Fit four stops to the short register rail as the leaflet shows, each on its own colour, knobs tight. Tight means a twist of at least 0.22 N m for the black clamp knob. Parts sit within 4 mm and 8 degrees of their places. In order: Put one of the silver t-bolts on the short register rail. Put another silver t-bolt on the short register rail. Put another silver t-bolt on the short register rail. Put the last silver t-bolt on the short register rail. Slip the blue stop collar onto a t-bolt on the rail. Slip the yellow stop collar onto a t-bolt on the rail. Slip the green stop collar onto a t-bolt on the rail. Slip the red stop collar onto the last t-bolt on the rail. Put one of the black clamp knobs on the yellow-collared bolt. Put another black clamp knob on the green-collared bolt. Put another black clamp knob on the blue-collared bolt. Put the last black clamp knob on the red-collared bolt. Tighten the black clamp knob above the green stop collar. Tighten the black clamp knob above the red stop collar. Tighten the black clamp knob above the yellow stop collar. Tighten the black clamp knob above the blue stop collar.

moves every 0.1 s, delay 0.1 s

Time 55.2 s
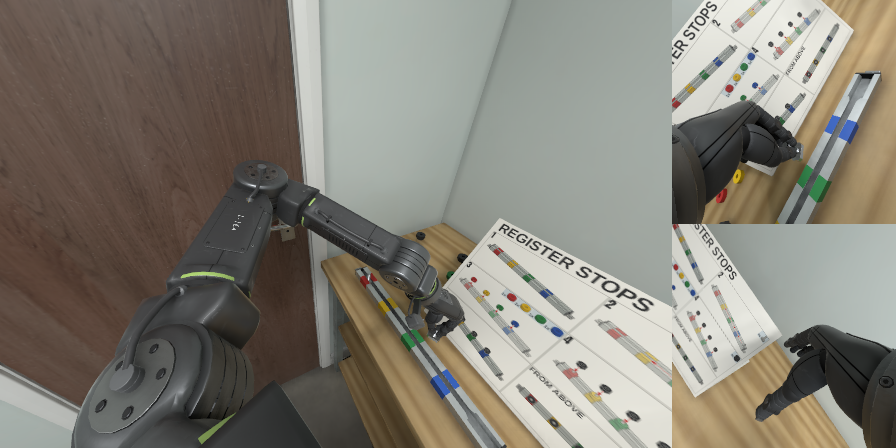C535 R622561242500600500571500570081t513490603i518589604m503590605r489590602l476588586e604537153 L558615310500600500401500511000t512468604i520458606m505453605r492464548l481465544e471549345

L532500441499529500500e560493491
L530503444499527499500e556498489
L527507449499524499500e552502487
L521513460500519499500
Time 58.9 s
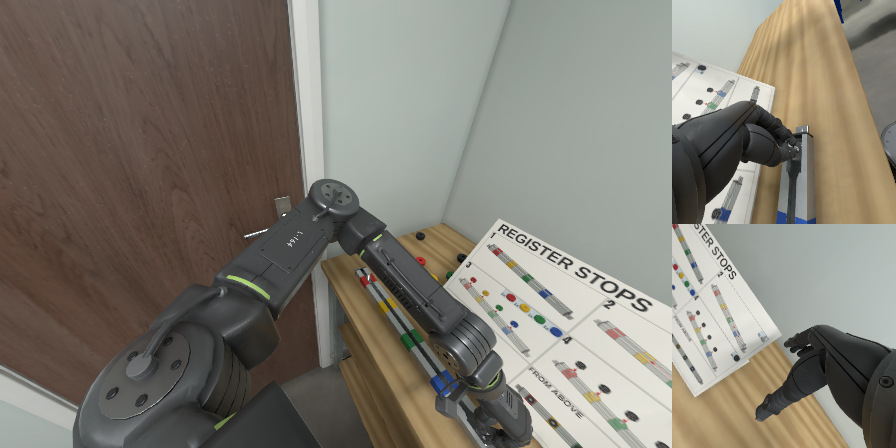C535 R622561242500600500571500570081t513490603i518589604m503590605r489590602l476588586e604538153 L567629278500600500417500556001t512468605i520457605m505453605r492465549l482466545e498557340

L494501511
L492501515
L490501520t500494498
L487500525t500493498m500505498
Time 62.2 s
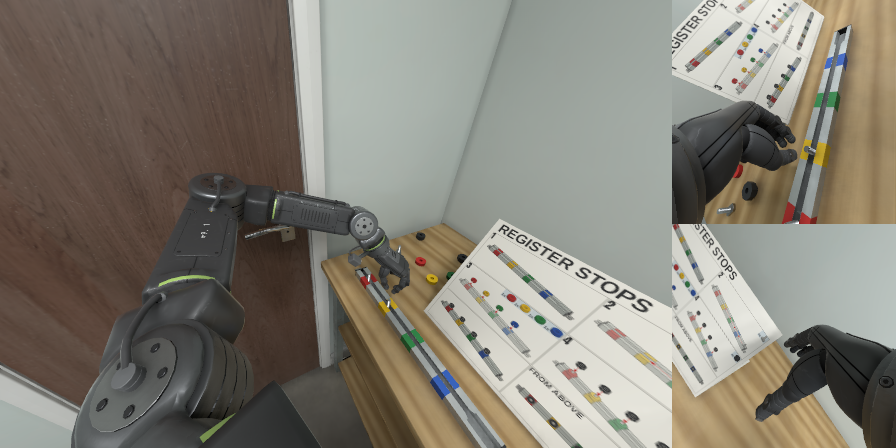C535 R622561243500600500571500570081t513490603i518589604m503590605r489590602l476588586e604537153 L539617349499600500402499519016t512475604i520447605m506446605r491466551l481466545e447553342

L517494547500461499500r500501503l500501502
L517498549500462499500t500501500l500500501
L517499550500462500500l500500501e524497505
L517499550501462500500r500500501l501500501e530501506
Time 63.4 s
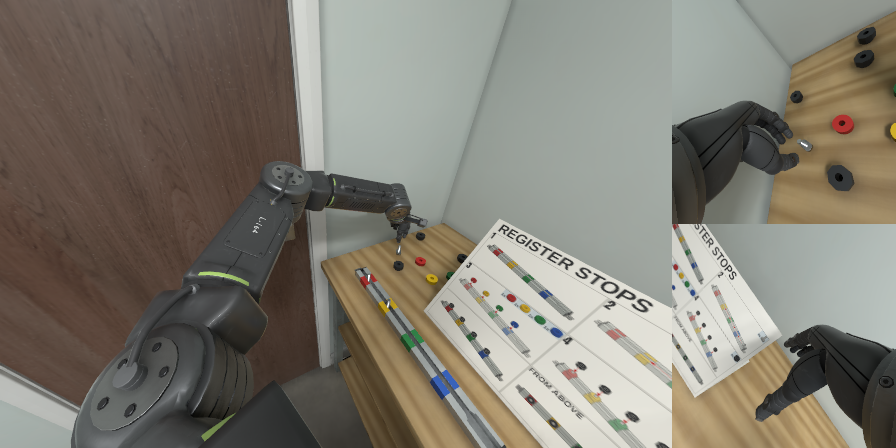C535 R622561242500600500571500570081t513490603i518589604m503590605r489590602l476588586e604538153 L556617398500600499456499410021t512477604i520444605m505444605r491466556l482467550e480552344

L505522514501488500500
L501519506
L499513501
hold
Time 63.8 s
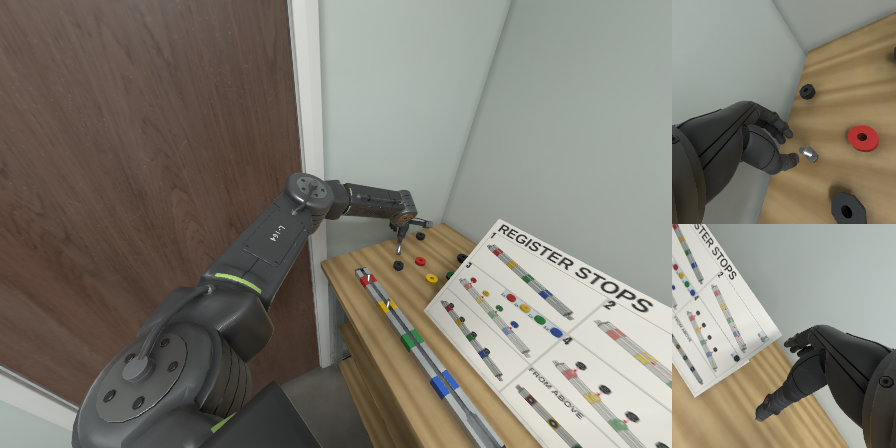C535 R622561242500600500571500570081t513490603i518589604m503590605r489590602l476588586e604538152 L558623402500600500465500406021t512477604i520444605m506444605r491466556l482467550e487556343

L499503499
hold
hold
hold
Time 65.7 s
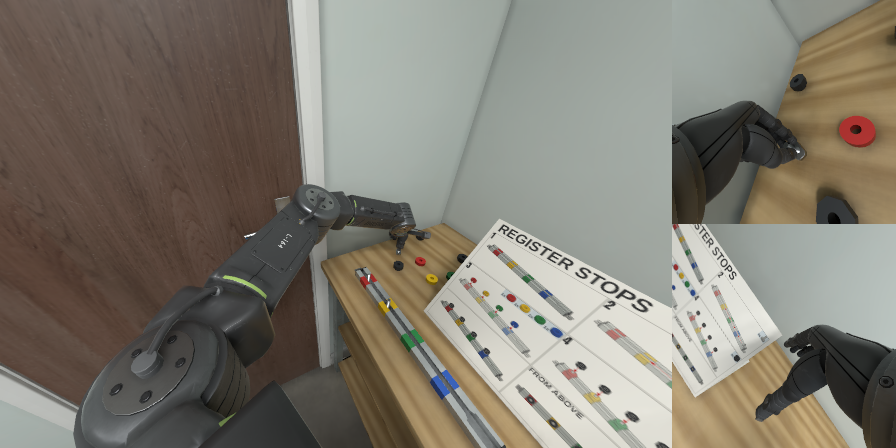C535 R622561242500600500571500570081t513490603i518589604m503590605r489590602l476588586e604538152 L559631402500600500465500406003t513471604i521455606m506454606r491466556l482467550e489561343

hold
Ll501500498
Lr500500498l500500498
Lr500500498l500500498
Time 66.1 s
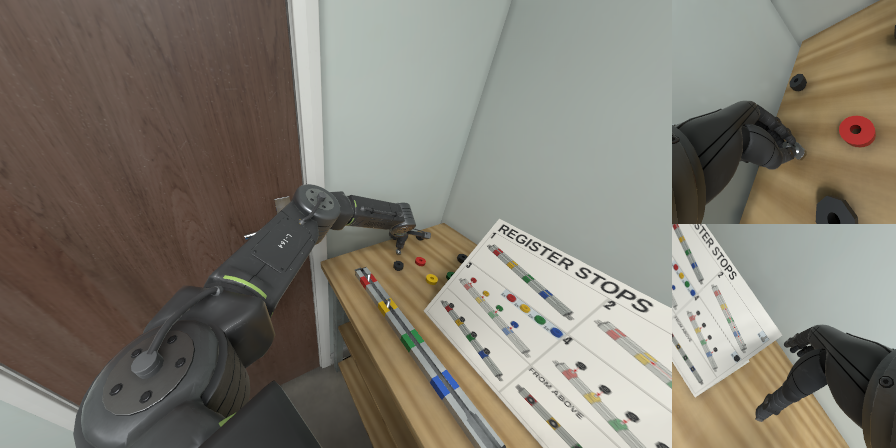C535 R622561242500600500571500570081t513490603i518589604m503590605r489590602l476588586e604538152 L559632402500600500465500406002t513469604i520454606m505455605r491466553l482467548e489561343

L499495500500502500500r500500498l500500498
L499488500500506500500e497492501
L499475498500513500500i499504498r500500498l500499498
L498462495500522500500
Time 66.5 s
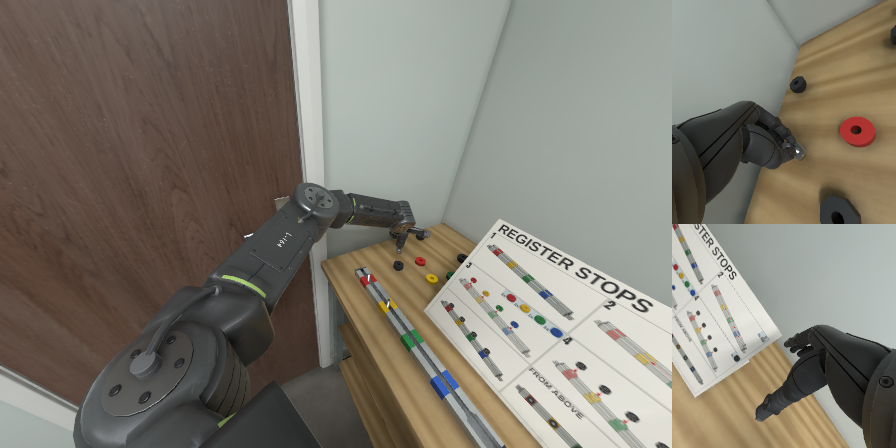C535 R622561242500600500571500570081t513490603i518589604m503590605r489590602l476588586e604538152 L559629402500600500462500408002t513469604i520454606m505454605r492466551l482467546e489560343

L497457486500528500500
L495462473500532500500
L494473459500534500500r500499499l500499499
L494483448500534499500e461489502
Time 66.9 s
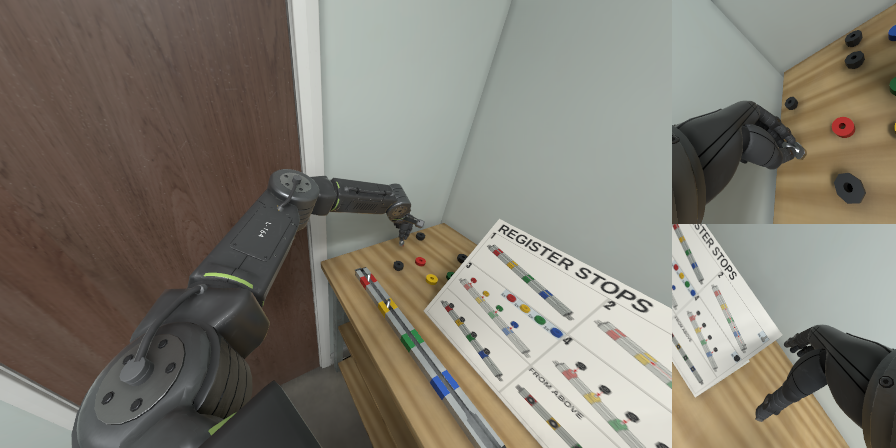C535 R622561242500600500571500570081t513490603i518589604m503590605r489590602l476588586e604538152 L558617396499600500435500424002t513469604i520455605m505454605r492466549l482466544e480554344

L495489442500533499500
L495493440499533500500
L496495439499533500500
L498496439499533500500
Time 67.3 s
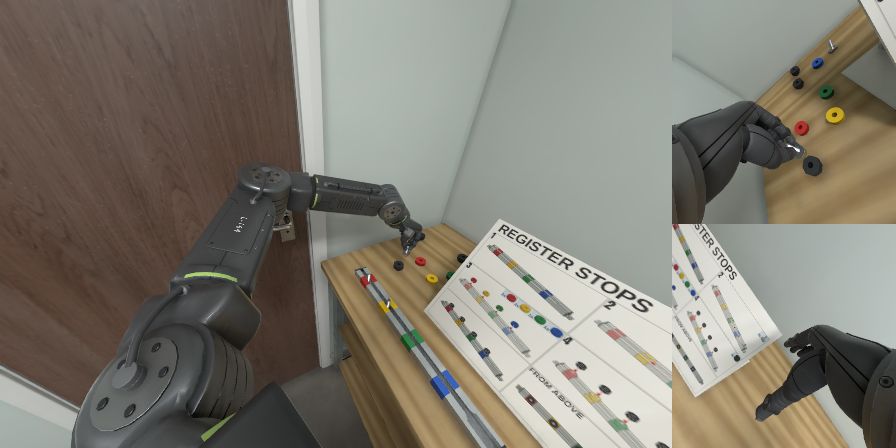C535 R622561242500600500571500570081t513490603i518589604m503590605r489590602l476588586e604538153 L557613375500600501409500459002t513469604i520455605m505454605r492465548l482465544e465551345

L499497439499533500500
L501498439499533500500
L503499439499533500500
L505500439499534500500e507504501
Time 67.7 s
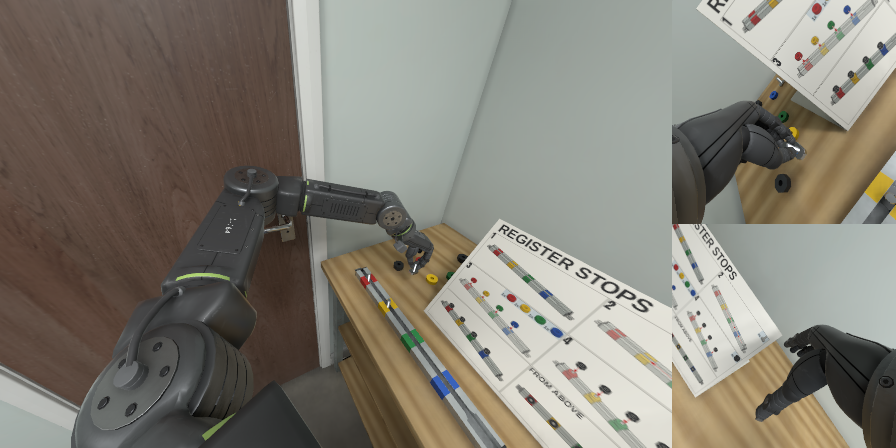C535 R622561242500600500571500570081t513490603i518589604m503590605r489590602l476588586e604538153 L557612358500600501400500491002t513469604i520455605m505454605r492465548l482465544e462552345

L506501439499534501500e512502501
L508501440499534501500e518503501
L509502440499533501500e523504501
L511502440499533500500
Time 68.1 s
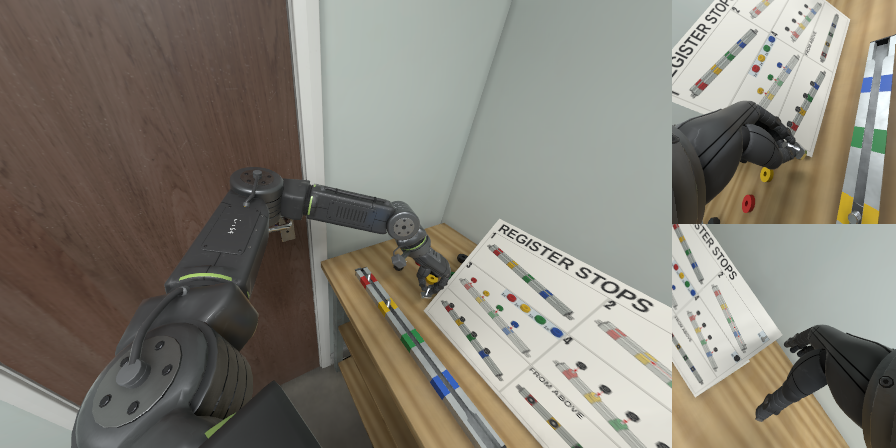C535 R622561242500600500571500570081t513490603i518589604m503590605r489590602l476588586e604537153 L560612335500600501406499535002t513469604i520455605m505454605r492465548l482465544e466553345

L512502440499533500500
L514503441499533500500
L515503441499532500500
L517504441499532500500e545509494
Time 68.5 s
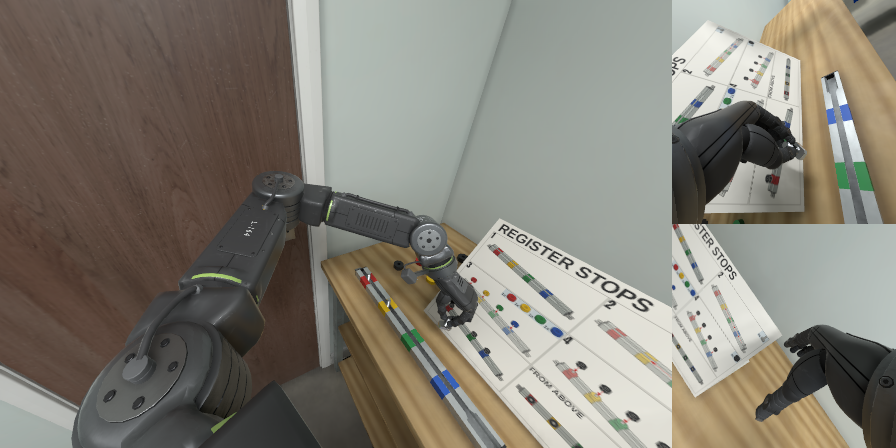C535 R622561242500600500571500570081t513490603i518589604m503590605r489590602l476588586e604537153 L564613315500600501426499567002t513469604i520455605m505454605r492465548l482465544e477556345

L518504441499532500500e548509491
L519504442499532500500e551509487
L518506445500529500500e550510484
L516511452500526500500e545511483
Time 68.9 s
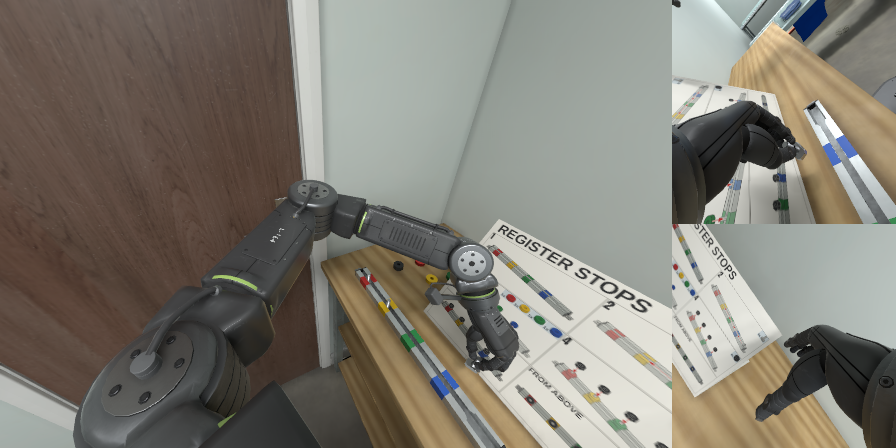C535 R622562242500600500571500570081t513490603i518589604m503590605r489590602l476588586e604538153 L571615296499600500456500590002t513469604i520455605m505454605r492465548l482465544e494559341

L512515463500519499500
L507519477500512499500
L502518489
L500513496500502500500
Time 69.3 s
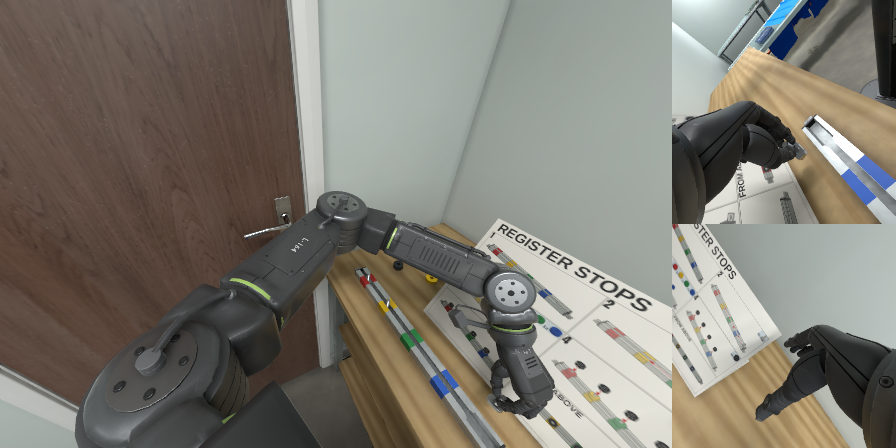C535 R622561242500600500571500570081t513490603i518589604m503590605r489590602l476588586e603538153 L574621286500600501472499596002t513469604i520455605m505454605r492465548l482465544e503563337

L499507499
L499503500t500494498i500503499m500504498r500499500
hold
hold
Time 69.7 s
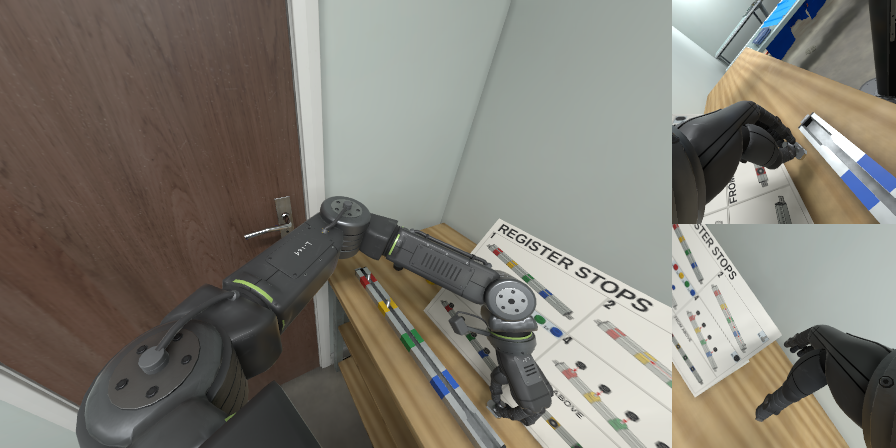C535 R622561242500600500571500570081t513490603i518589604m503590605r489590602l476588586e603538153 L574623286499600500473499596001t513469604i520455605m505455605r492465548l482465544e504564337

hold
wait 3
L494499495500502499500
L489499489500504499500
L483499483499507500500
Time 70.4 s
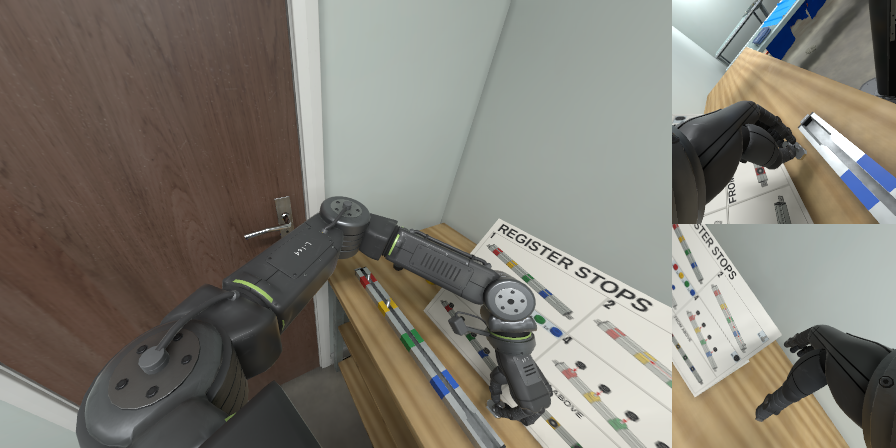C535 R622561242500600500571500570081t513490603i518589604m503590605r489590602l476588586e603538153 L574623285500600501474499597001t513468604i521455605m505455605r492465548l482465544e504564337

L480500480499508500500
L482504482500508500500
L487508487500505500500e502501499
L493512493
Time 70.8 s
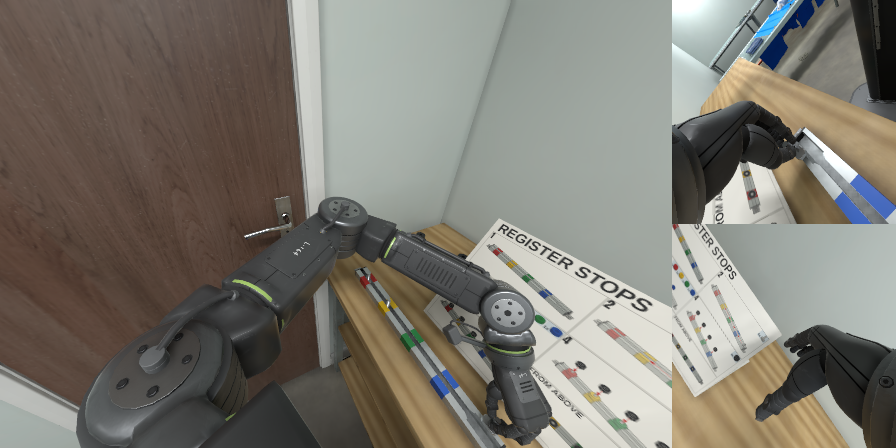C535 R622561242500600500571500570081t513490603i518589604m503590605r489590602l476588586e604538153 L568624279500600500482500598001t513468604i521455605m505455605r492465548l482465544e503565337

L496514497
L498512500
L498510502
L497506504
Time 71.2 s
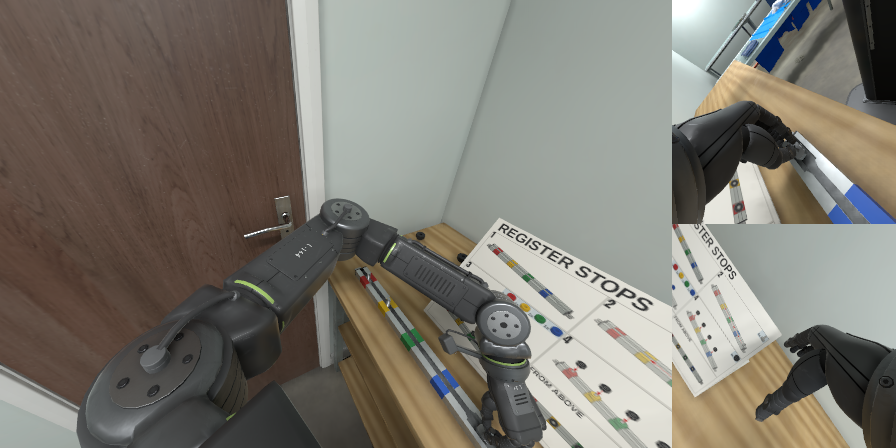C535 R622561242500600500571500570081t513490603i518589604m503590605r489590602l476588586e603537153 L567628278500600500483500599001t513468604i521455605m505455605r492465548l482465544e503566337

L496503507
L494501511
L492501515
L490500520
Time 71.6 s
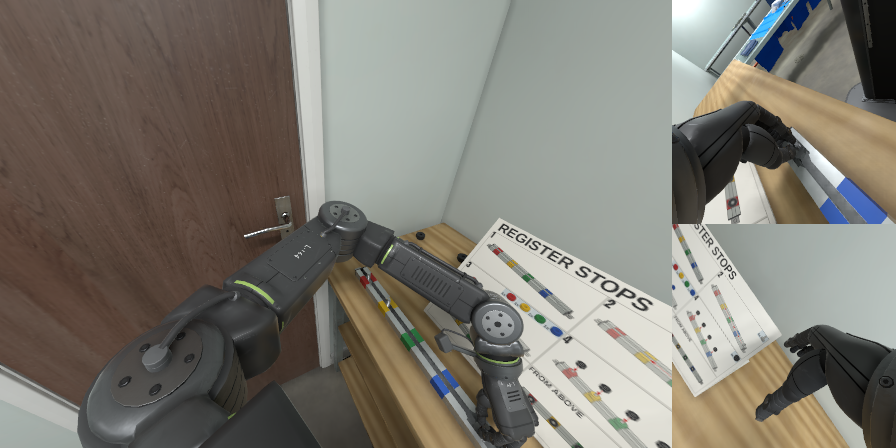C535 R622561242500600500571500570081t513490603i518589604m503590605r489590602l476588586e603537153 L566629280500600500483500599001t513468604i521455605m505455605r492465548l482465544e502567338

L487500525
L482500537e475498510
L477500548
L473500557
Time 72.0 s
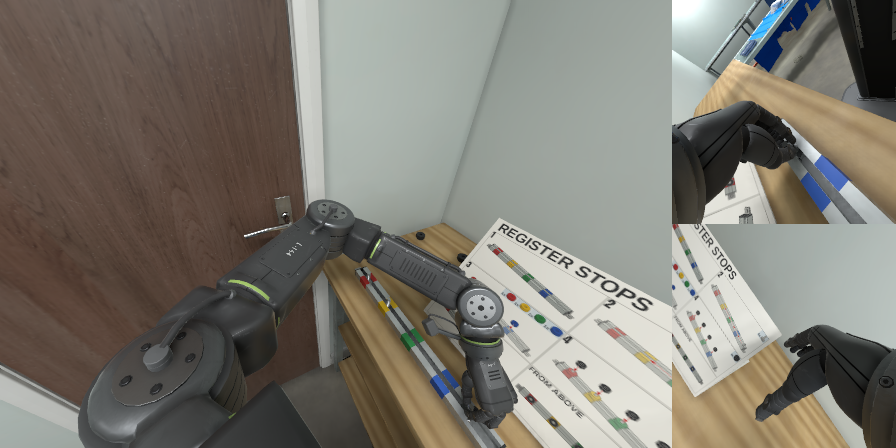C535 R622561243500600500571500570081t513490603i518589604m503590605r489590602l476588586e603537153 L562629290500600500483500599001t513468604i521455605m505455605r492465548l482465544e493567341

L471500560
L471500561e465499508
L473500558e469496506
L479499545e478498503
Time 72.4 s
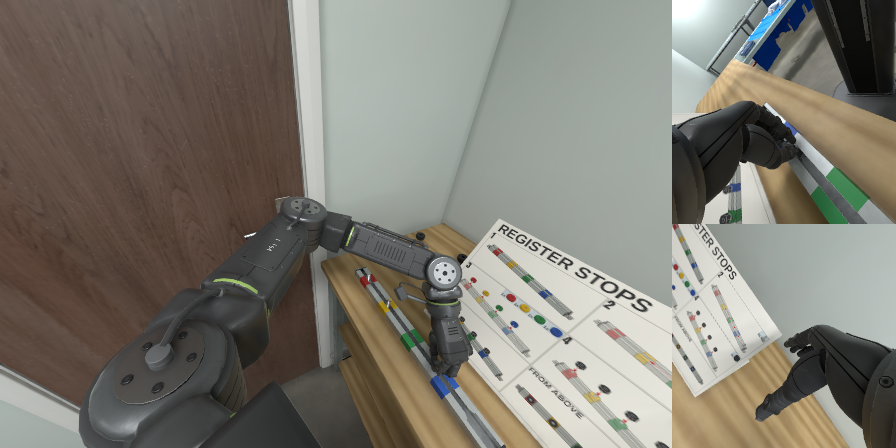C535 R622561242500600500571500570081t513490603i518589604m503590605r489590602l476588586e604538153 L553629310500600500483500599001t513468604i521455605m505455605r492465548l482465544e480567344

L485499530e487498502
L491500516e495499501
L495500508e497501500
Le501500500
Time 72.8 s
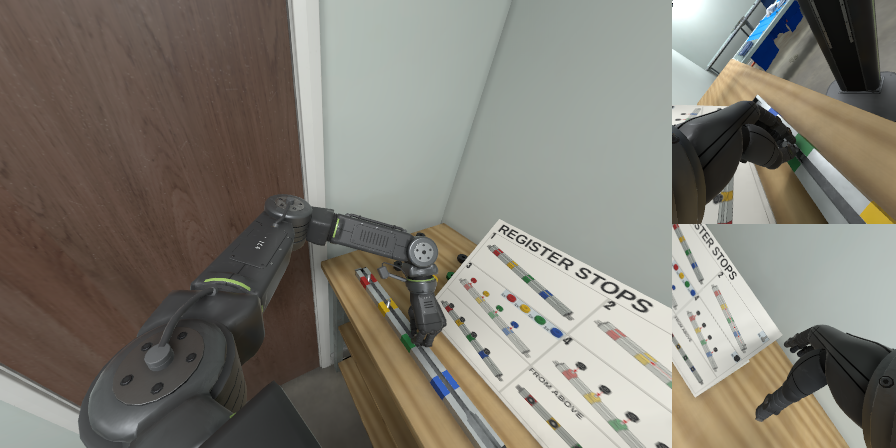C535 R622561242500600500571500570081t513490603i518589604m503590605r489590602l476588586e604537153 L548629321500600500483500599001t513468604i521455605m505455605r492465548l482465544e476566345

L499500501
hold
hold
hold
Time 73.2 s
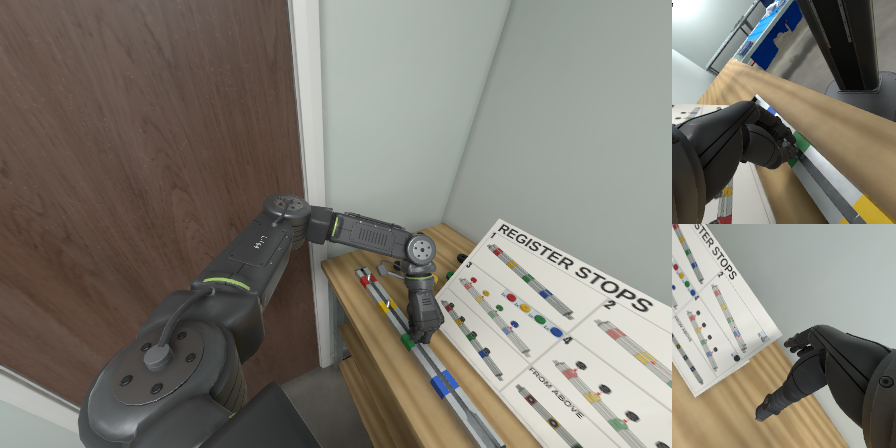C535 R622561242500600500571500570081t513490603i518589604m503590605r489590602l476588586e604538153 L548629321500600500483500599001t513468604i521455605m505455605r492465548l482465544e476566345

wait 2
L499498500t500497499i499502499m500501499
L499496500t500499500i500501500m500501500
L499491500500496500500t500501500i500499500m500499500
L499485499500492500500t500502500i500498500m500498500
L499474499500484500500t500502500i500498500m500498500
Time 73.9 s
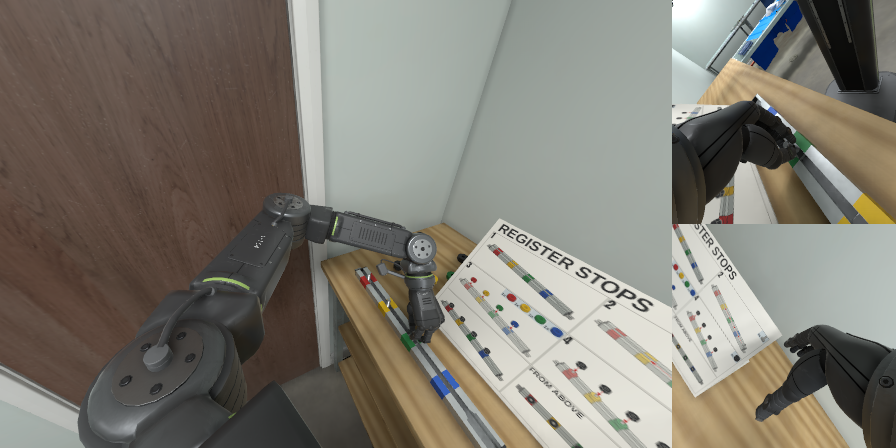C535 R622561242500600500571500570081t513490603i518589604m503590605r489590602l476588586e604537153 L548628321500600500481500598003t513470604i521453605m505454605r492465548l482465544e474565345

L499467500500479500500t500503500i500497500m500497500
L499468500500480500500t500507500i500491500m500491500r500501502l500500501
L499475500500484500500r500502503l500502504
L499485499i499494500r500502503
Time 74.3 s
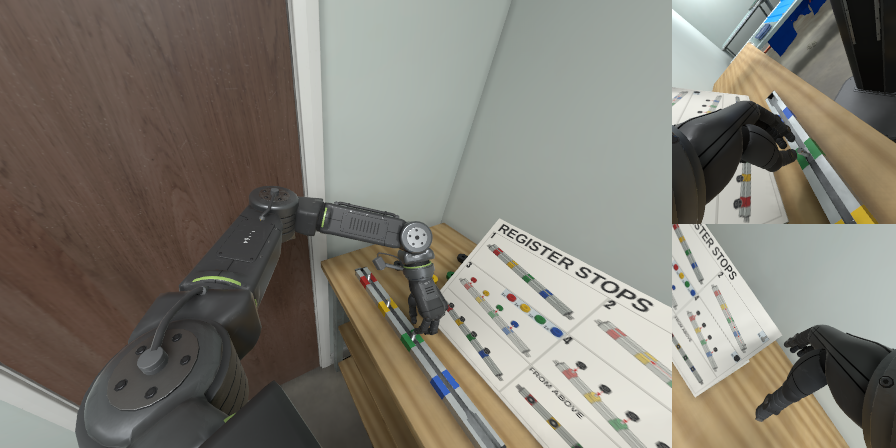C535 R622561242500600500571500570081t513490603i518589604m503590605r489590602l476588586e604538153 L548619321500600500463500593011t513473604i521449605m505450605r492465549l482465544e470562346

Lr500502503l500501502
Lt500501501r500500502l501500501
Lr500500502l501500501
Lm501499500
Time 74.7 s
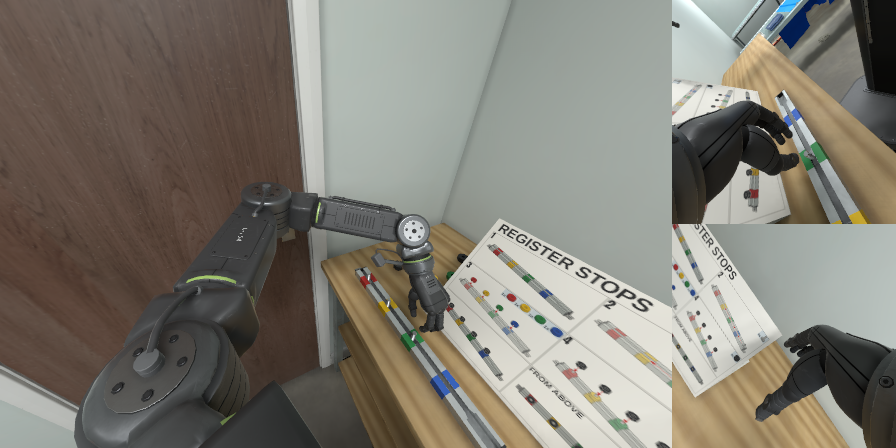C535 R622561242500600500571500570081t513490603i518589604m503590605r489590602l476588586e604537153 L548615321500600500456500590022t512478605i520444605m505444605r492467554l482467548e467560346

Lr500500502l500500501
Ll500500501 B500501498
Ll500500501 B499504492
Lr500499501l500500501 B498508483
Ll500500501 B496512474
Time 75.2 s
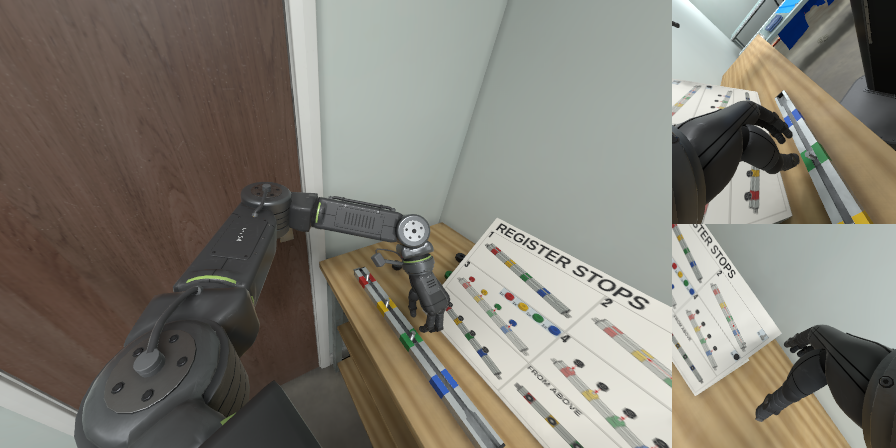C535 R622561242500600500571500570081t513490603i518589604m503590605r489590602l476588586e604537153 L548615321499600500456500590022t512478605i520444605m506443605r492467555l482467549e466560345

B495516466
B495520457
B495524449
B494528443
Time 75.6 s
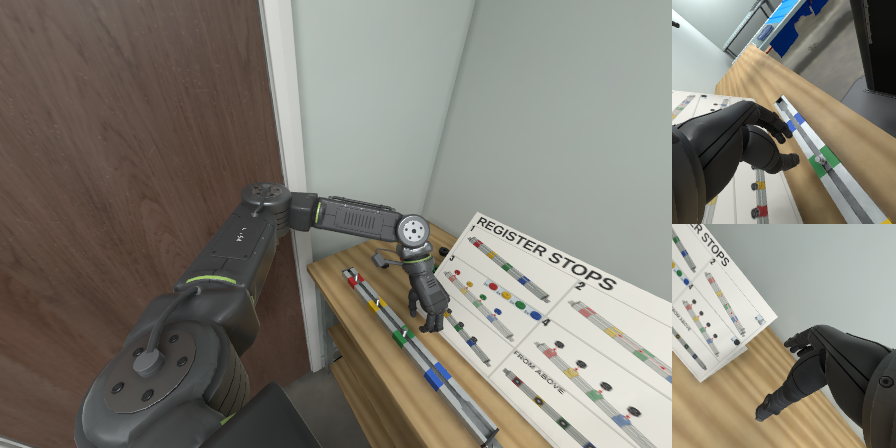C535 R622561242500600500571500570081t513490603i518589604m503590605r489590602l476588586e606538155 L548615321500600500456500590022t512478605i520444605m506443605r492466556l482467550e466560345

B493530437
B492533431
B492535426
B492537422
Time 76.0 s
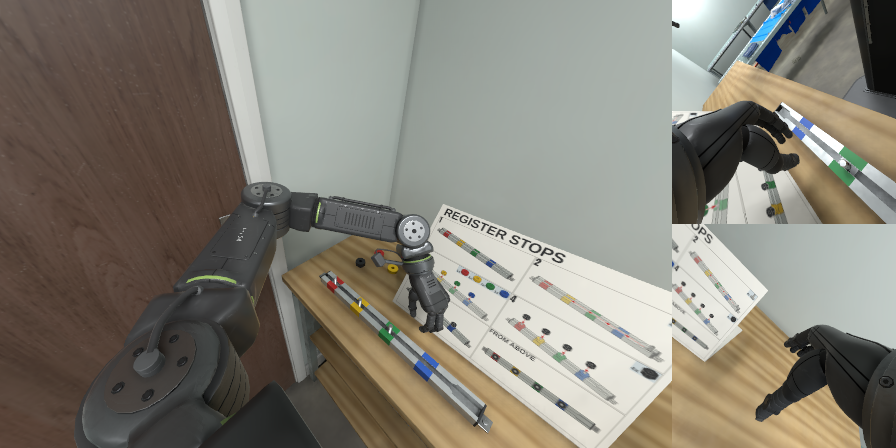C535 R622561242500600500571500570081t513490603i518589604m503590605r489590602l476588586e604538153 L548615321500600500456500590022t512478605i520444605m506443605r492466556l482467550e467560346

B492538420
B491539418
B491539417
B492539417
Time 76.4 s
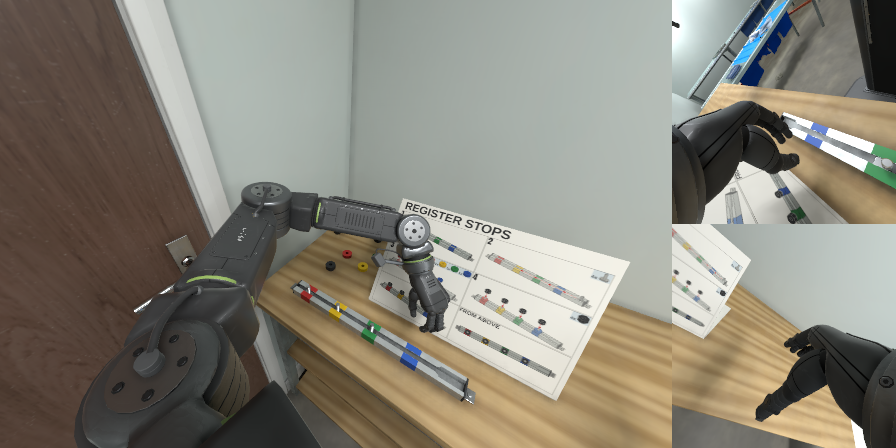C535 R622561243500600500571500570081t513490603i518589604m503590605r489590602l476588586e608538155 L548615321500600500456500590022t512478605i520444605m506443605r492466556l482467550e465560344

B492539419
B492538421
B492536424
B493534429
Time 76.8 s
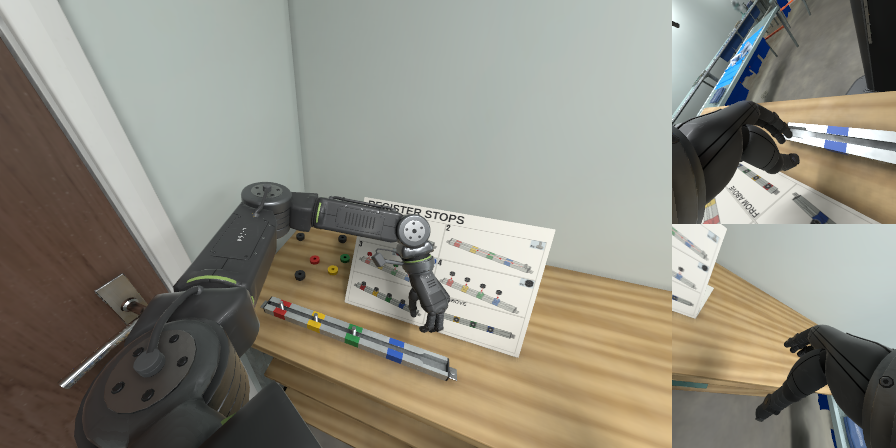C535 R622561243500600500571500570081t513490603i518589604m503590605r489590602l476588586e608537155 L548615321500600500456500590022t512478605i520444605m506443605r492466556l482467550e466560344

B493531434
B493528439
B494525445
B495522453
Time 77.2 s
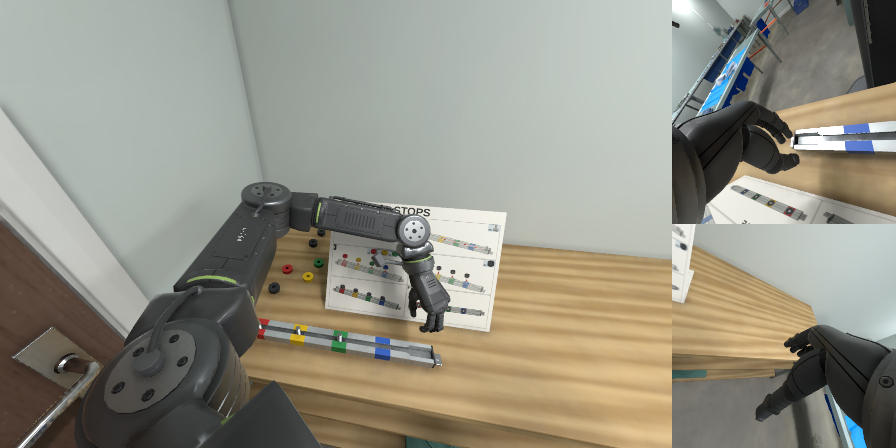C535 R622561243500600500571500570081t513490603i518589604m503590605r489590602l476588586e607537154 L548615321500600500456500590022t512478605i520444605m506443605r492466556l482467550e466560344

B495519461
B496515470
B497510478
B498506487
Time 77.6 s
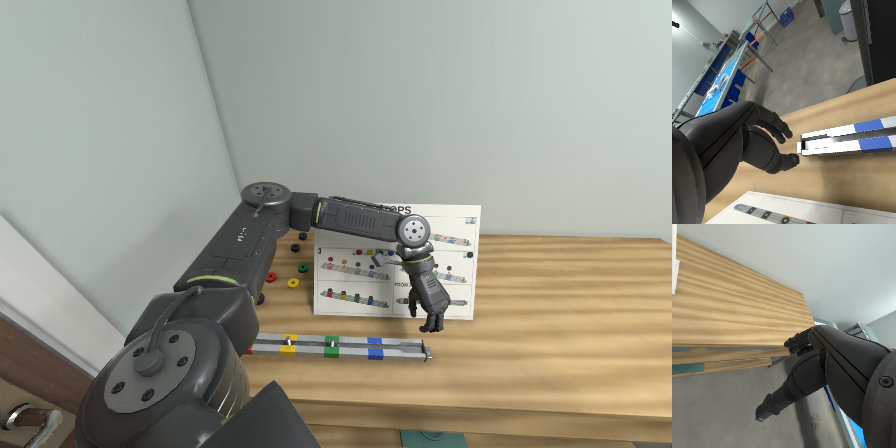C535 R622561242500600500571500570081t513490603i518589604m503590605r489590602l476588586e604537152 L548615321500600500456500590022t512478605i520444605m506443605r492466556l482467550e468560345

L500500499500499500500
hold
hold
hold
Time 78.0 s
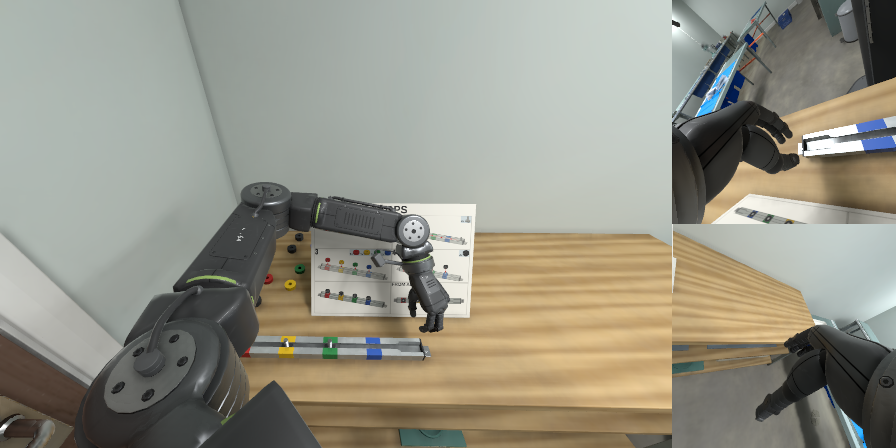C535 R622561243500600500571500570081t513490603i518589604m503590605r489590602l476588586e604537153 L548615321500600500455500589022t512478605i520444605m506443605r492466556l482467550e467560346

hold
L499491503500496500500
L500482507500492500500
L501466514500485500500
L501454521500479500500
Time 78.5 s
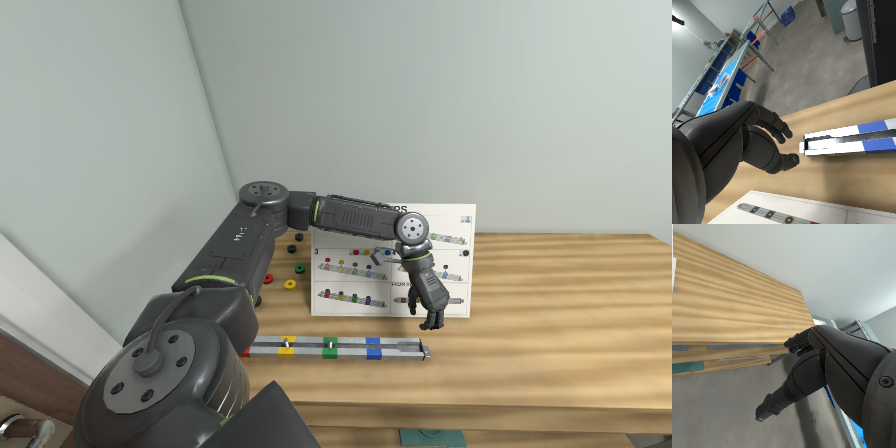C535 R622561242500600500571500570081t513490603i518589604m503590605r489590602l476588586e604538153 L548612323499600500450500587022t512478605i520444605m506443605r492466556l482467550e465558346

L499445527500474500500
L496443531500473500500e478475496
L491444534500473500500
L487446538500473500500
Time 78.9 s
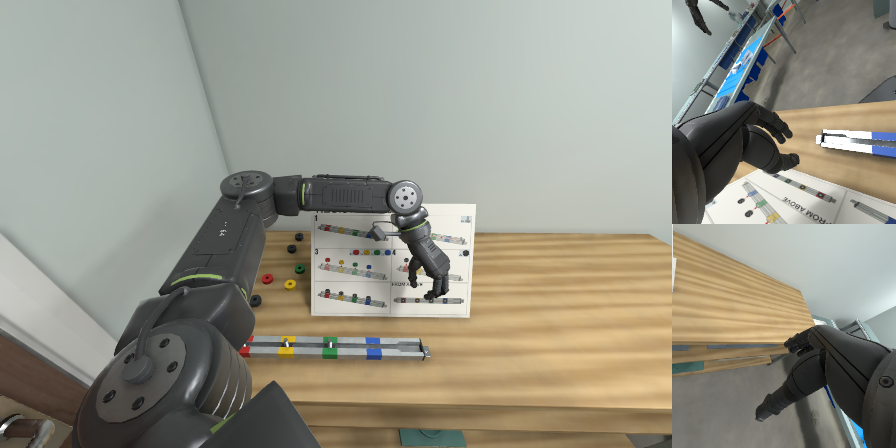C535 R622561242500600500571500570081t513490603i518589604m503590605r489590602l476588586e604538153 L548597330499600500430500572022t512478605i520444605m506443605r492466556l482467550e460553345

L483449541500473500500
L478453544501474500500
L474457547501475500500
L470460549501476500500
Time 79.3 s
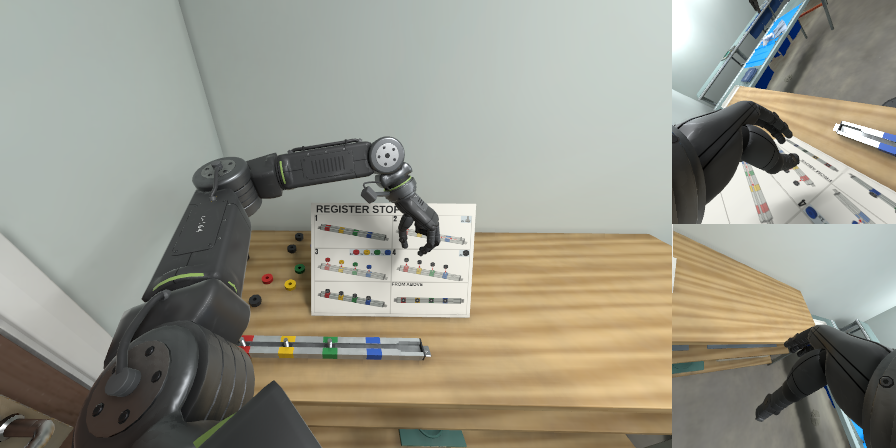C535 R622561242500600500571500570081t513490603i518589604m503590605r489590602l476588586e604537153 L543579344499600500411500546022t512478605i520444605m506443605r492466556l482467550e452547343

L467464551500477500500e481492493
L464468553500477500500
L461473554500478500500
L459478556501479500500
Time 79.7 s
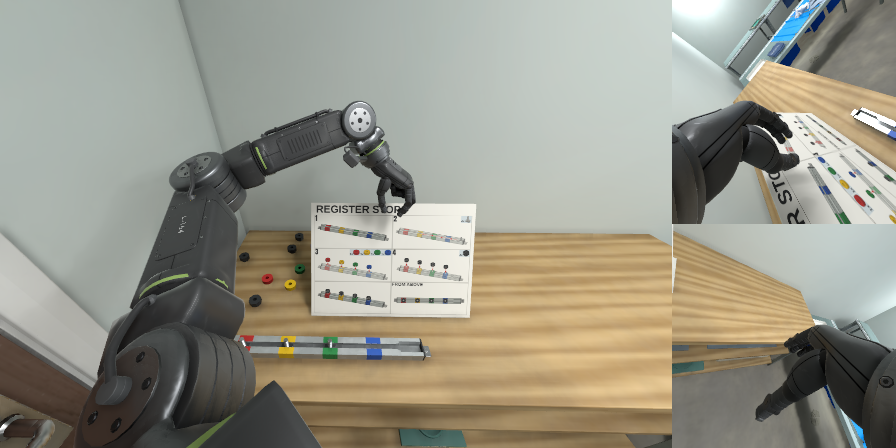C535 R622561242500600500571500570081t513490603i518589604m503590605r489590602l476588586e604537153 L531565364500600499401500517022t512478605i520444605m506443605r492466556l482467550e444544340

L457484558501481500500e491493495
L455491559501482501500e493491495
L453499559501484501500e497490497
L452507558501485501500
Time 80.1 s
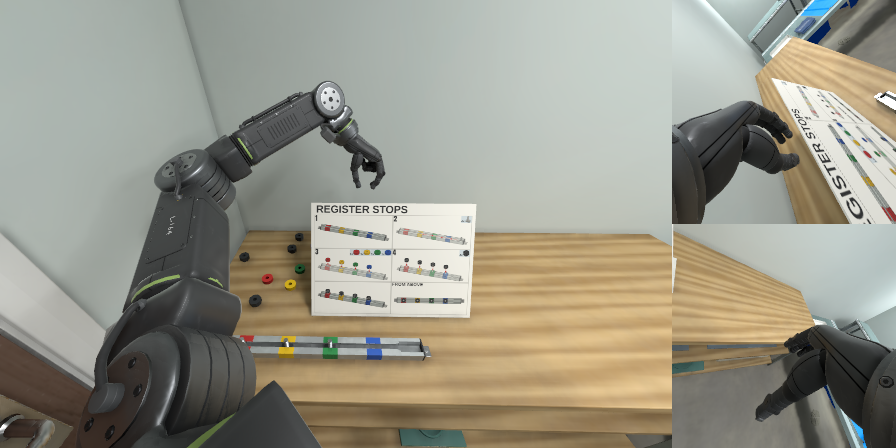C535 R622561242500600500571500570081t513490603i518589604m503590605r489590602l476588586e604537153 L519560381501600499400500496022t512478605i520444605m506443605r492466556l482467550e442543339

L453519557501488501500
L456531554501490501500
L461546548
L467558540
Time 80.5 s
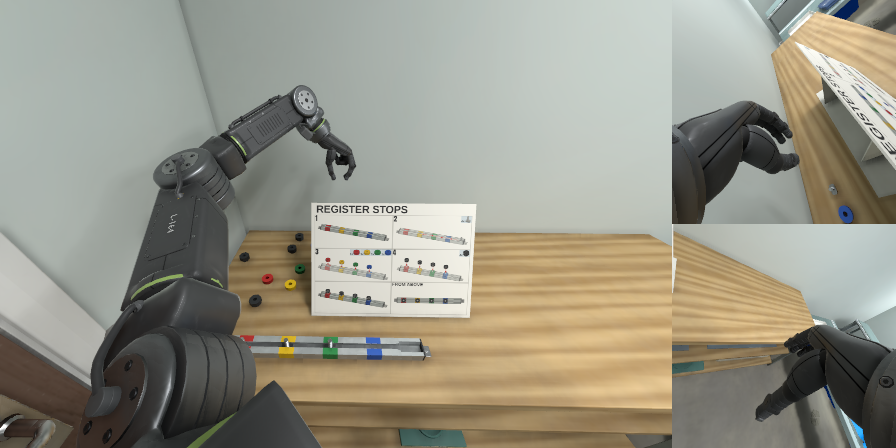C535 R622561242500600500571500570081t513490603i518589604m503590605r489590602l476588586e604537153 L502567403500600499402500480022t512478605i520444605m506443605r492466556l482467550e444544340

L476568530502502501500
L484574520502505501500e512524507
L493578510501508500500e513527506
L499578503501509500500
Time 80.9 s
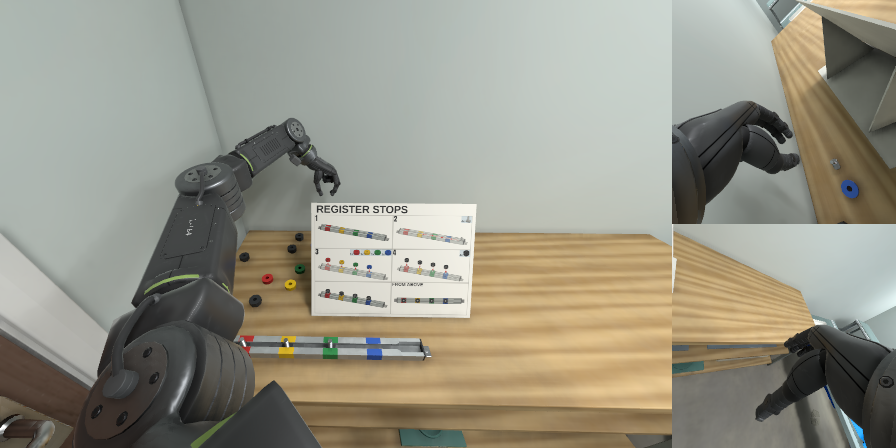C535 R622561242500600500571500570081t513490603i518589604m503590605r489590602l476588586e604537153 L494587412500600499402500481022t512478605i520444605m506443605r492466556l482467550e447550342

L502575499501508500500
L503570497501507500500
L502555497
L501539497
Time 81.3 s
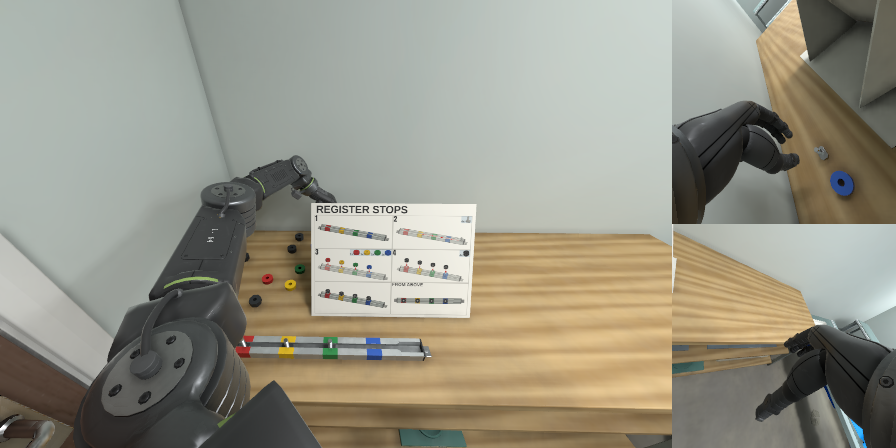C535 R622561242500600500571500570081t513490603i518589604m503590605r489590602l476588586e604538152 L495615413500600500400500492022t512478605i520444605m506443605r492466556l482467550e452563344

L500522498
L500512498
hold
L500501499
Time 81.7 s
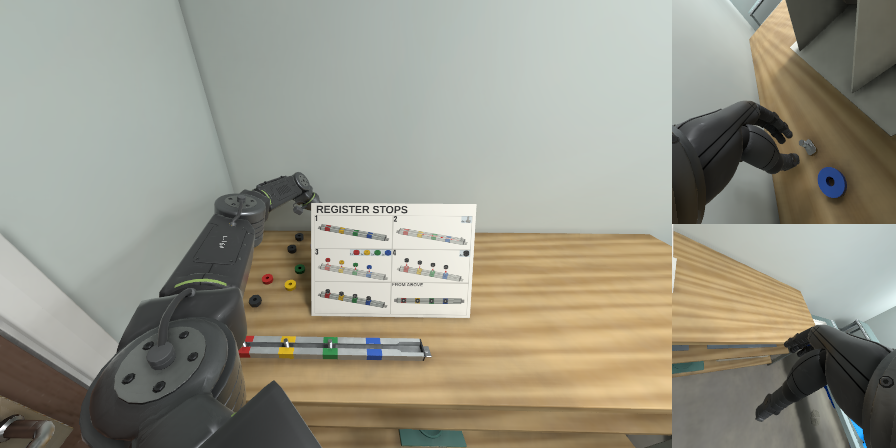C535 R622561242500600500571500570081t513490603i518589604m503590605r489590602l476588586e604538152 L495624413500600500400500492022t512478605i520444605m506443605r492466556l482467550e454566344

hold
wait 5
L500499498500501500500
L501498498
hold
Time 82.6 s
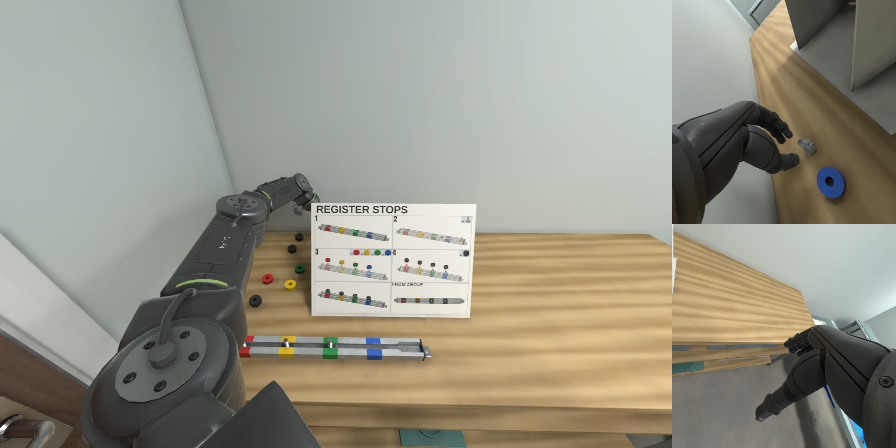C535 R622561242500600500571500570081t513490603i518589604m503590605r489590602l476588586e604537153 L495624413500600500400500493022t512478605i520444605m506443605r492466556l482467550e454566344

hold
L500499498
hold
hold
hold
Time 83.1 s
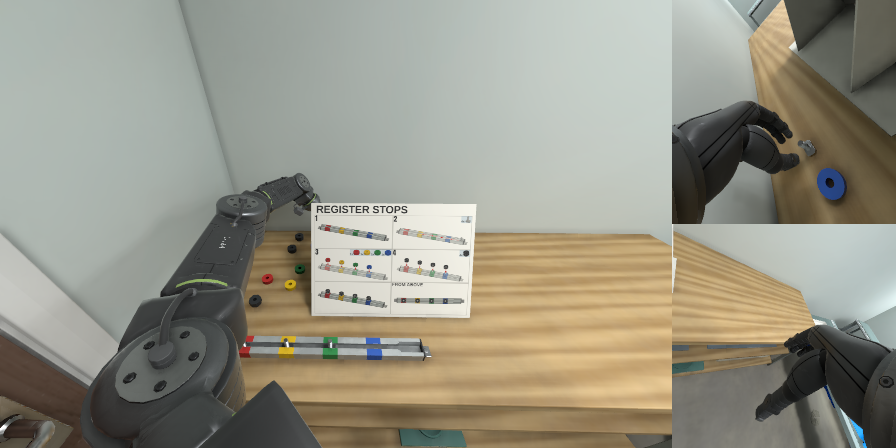C535 R622561242500600500571500570081t513490603i518589604m503590605r489590602l476588586e604538153 L495624413500600500400500493022t512478605i520444605m506443605r492466556l482467550e454566344

L503505495500502500500
L506511493500505500500t500496500i500503500m500502501
L507516492500505500500t500494500i500505500m500504501
L505518494500504500500t500494500i500505500m500505500
L502515496t500494500i500505500m500506500
